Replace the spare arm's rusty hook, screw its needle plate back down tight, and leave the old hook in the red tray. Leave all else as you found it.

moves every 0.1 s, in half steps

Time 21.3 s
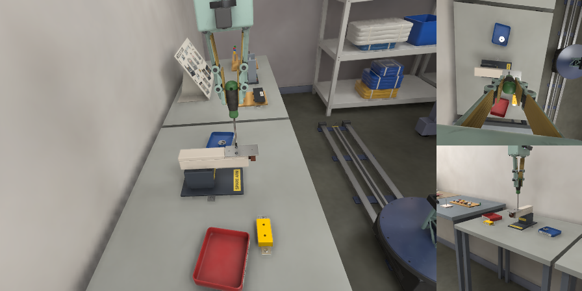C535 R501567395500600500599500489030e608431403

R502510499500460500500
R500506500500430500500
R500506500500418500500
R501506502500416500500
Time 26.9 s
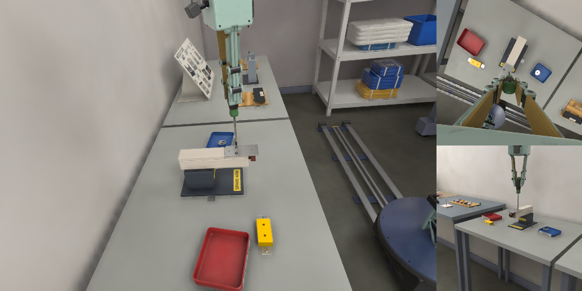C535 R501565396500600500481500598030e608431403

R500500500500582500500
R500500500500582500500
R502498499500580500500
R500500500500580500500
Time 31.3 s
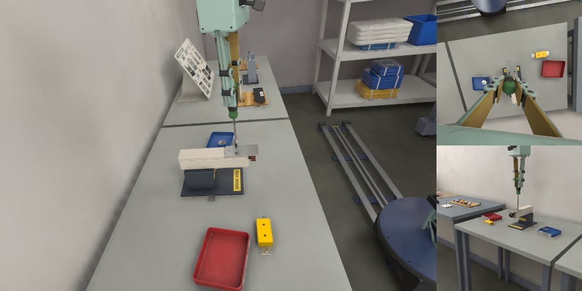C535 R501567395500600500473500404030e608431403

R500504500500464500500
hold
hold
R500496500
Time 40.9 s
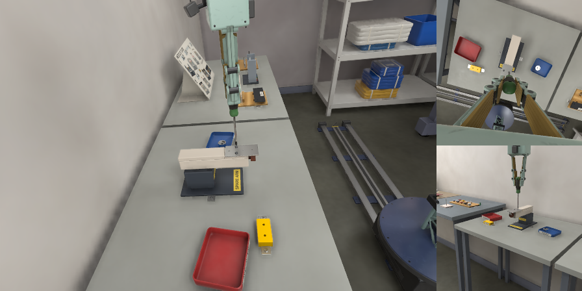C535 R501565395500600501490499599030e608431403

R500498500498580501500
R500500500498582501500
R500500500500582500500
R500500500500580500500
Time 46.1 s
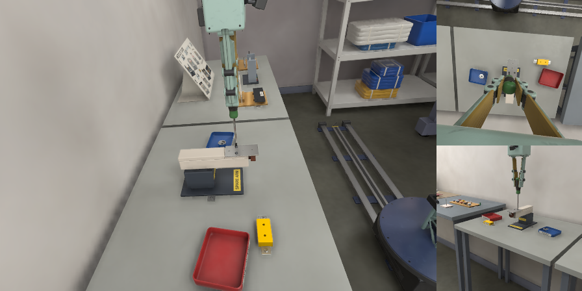C535 R501566395499600500488500401030e608431403

R497488499499506498500
R500488500500534500500
R500494500500564500500
R500500500500580500500
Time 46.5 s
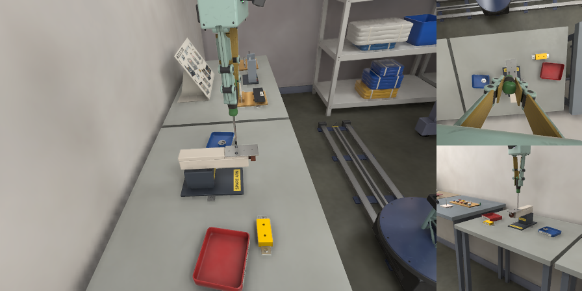C535 R501565395500600500465500406030e608431403

R500500500500582500500
R500500500500580500500
R501498502500580500500
R501500502500582500500
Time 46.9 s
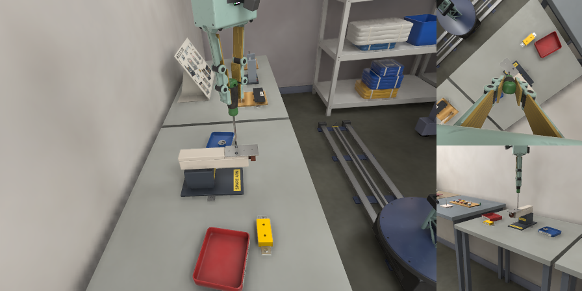C535 R501565395500600500417500444030e608431403

R500500500500580500500
R500500500500580500500
R500500500500580500500
R500498500500580500500
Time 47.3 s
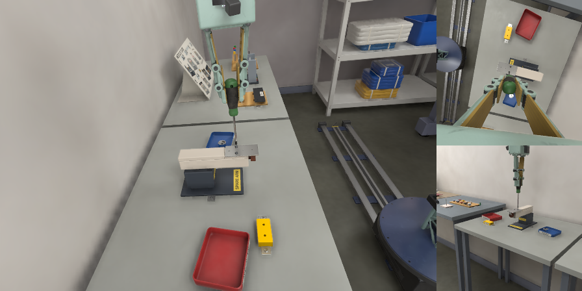C535 R501565396500600500400500501030e608431403

R500498500500580500500
R500500500500582500500
R500500500500582500500
R502500499500582500500
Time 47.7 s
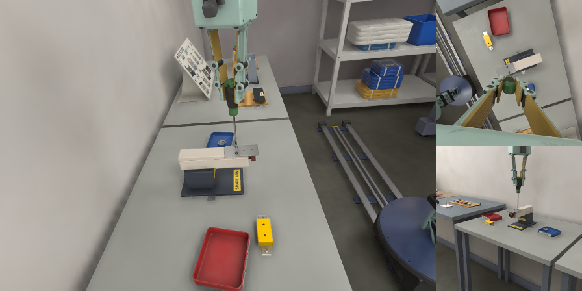C535 R501565396500600500419500559030e608431403

R503500501500582500500
R500498500500580500500
R500498500500580500500
R500500500500580500500
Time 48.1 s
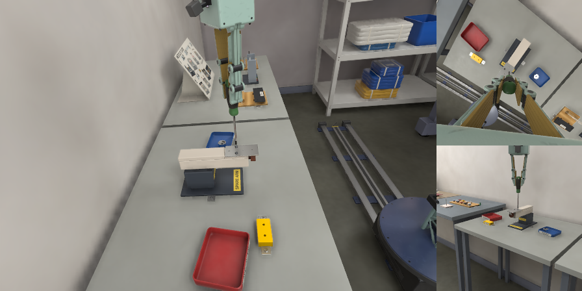C535 R501565396500600500467500594030e608431403

R500500500500582500500
R500500500500582500500
R502500499500580500500
R502500499500580500500
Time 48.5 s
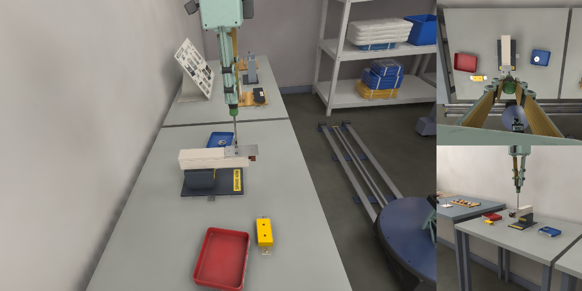C535 R501565396500600500520500598030e608431403

R500498500501582502500
R499498498500582500500
R499498498500580500500
R500500500500580500500
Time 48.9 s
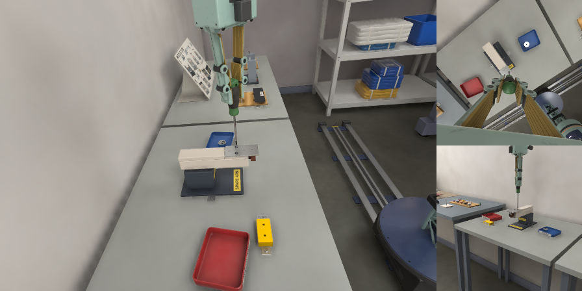C535 R501565395500600500578500563030e608431403

R500500500500582500500
R500500500499582503500
R500500500500580500500
R500498500500570500500
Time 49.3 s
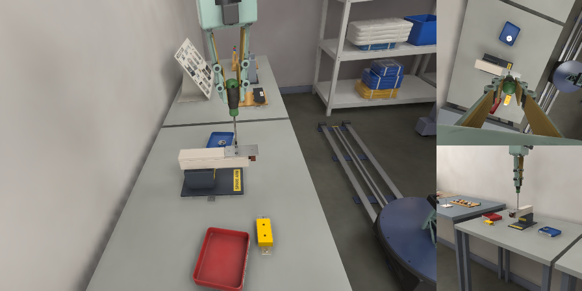C535 R501565395500600500599500514030e608431403

R497500499500540500500
R500500500500512500500
hold
R500500500500500500500
hold
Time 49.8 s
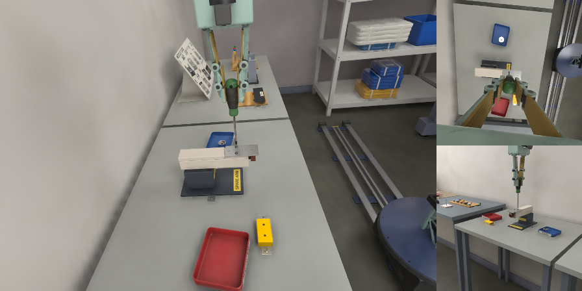C535 R501565395500600500599500489030e608431403

R500502500500502500500
R502508499
R500512500500490500500
R500510500500458500500
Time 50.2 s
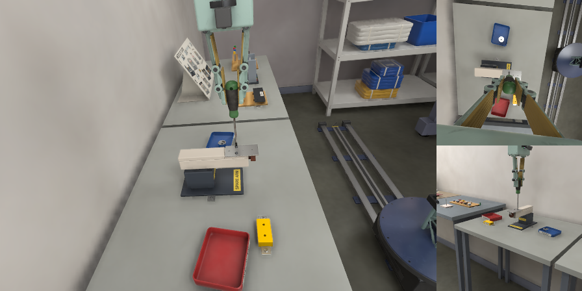C535 R501566395500600500600500491030e608431403

R501504502500432500500
R501502502500420500500
R500502500502418499500
R500502500502418499500
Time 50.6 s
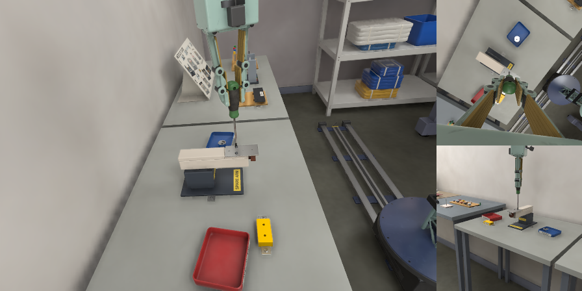C535 R501566395500600500590500545030e608431403

R500502500502418499500
R500502500500418500500
R500502500500418500500
R500502500502418499500
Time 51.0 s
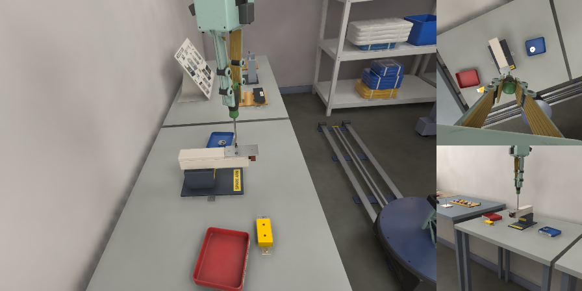C535 R501566395500600500548500588030e608431403

R500502500502418499500
R498502501500418500500
R498502501500418500500
R500502500500420500500
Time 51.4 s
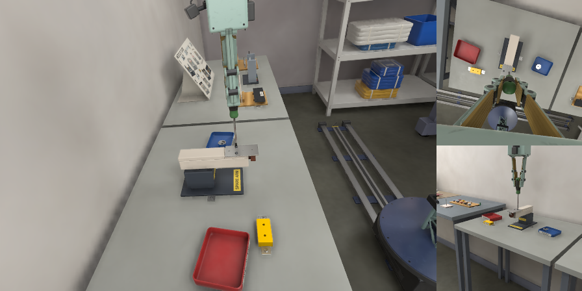C535 R501566396500600500488500599030e608431403

R500502500500420500500
R500502500500418500500
R498502501500418500500
R500502500500418500500
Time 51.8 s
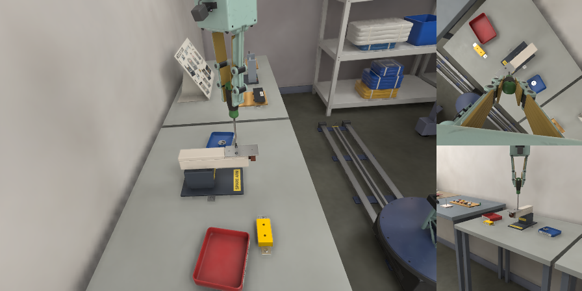C535 R501566396500600500433500574030e608431403

R500502500500420500500
R500502500500420500500
R499502498500418500500
R499502498500418500500
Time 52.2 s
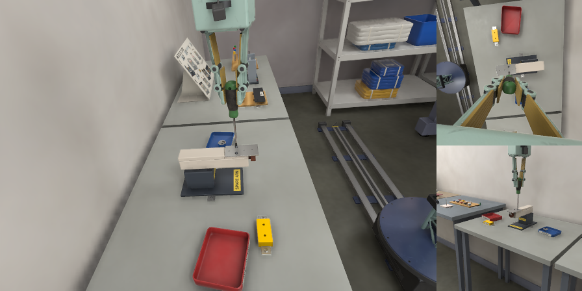C535 R501566396500600500403500522030e608431403

R499502498500420500500
R500502500500418500500
R500502500500418500500
R500502500500420500500
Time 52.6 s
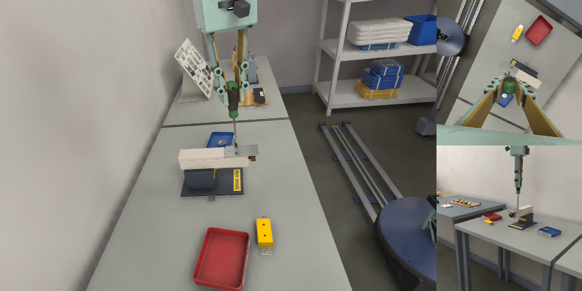C535 R501566395500600500405500469030e608431403

R500502500500420500500
R500502500500420500500
R500500500500418500500
R500500500500418500500
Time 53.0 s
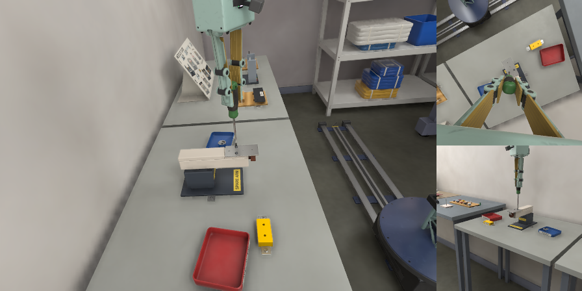C535 R501566395500600500439500421030e608431403

R502500499500418500500
R502500499500436500500
R500500500500466500500
hold
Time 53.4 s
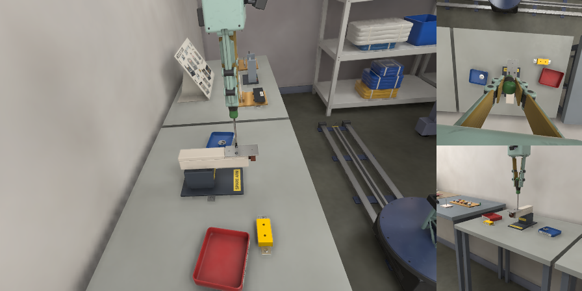C535 R501566395499600500488500401030e608431403

hold
hold
R500492500
R500486500500504500500
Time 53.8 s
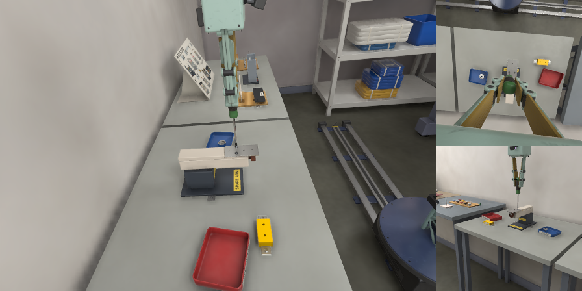C535 R501566395500600500488500401030e608431403

R502484499500520500500
R499490498500540500500
R499496498500560500500
R499498496500574500500
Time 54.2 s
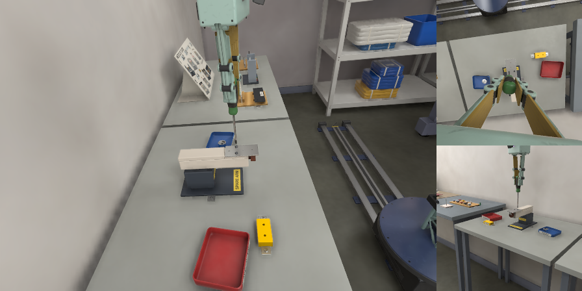C535 R501564395500600500461500408030e609430403

R499500496500580500500
R500500494500580500500
R500500494500580500500
R501500496500580500500
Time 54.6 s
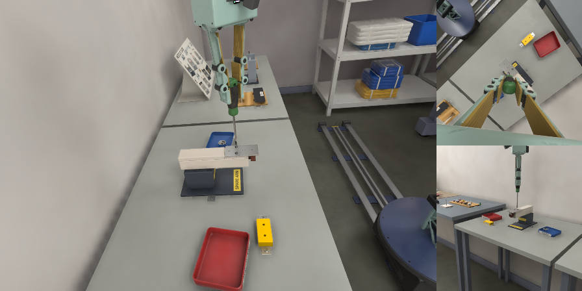C535 R501564394500600501416500446030e609431402

R499498496500582500500
R499500496498582501500
R500500494500580500500
R501500496500580500500
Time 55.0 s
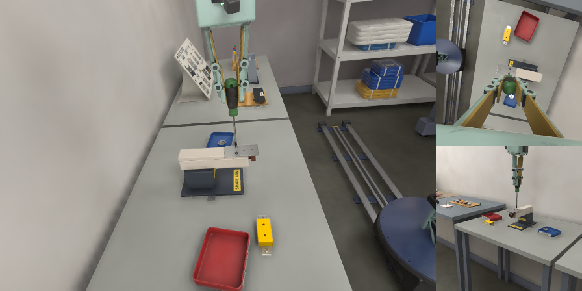C535 R501564393500600500400500504030e608431402

R500500494500582500500
R501498496500582500500
R500498494500582500500
R500500494500580500500
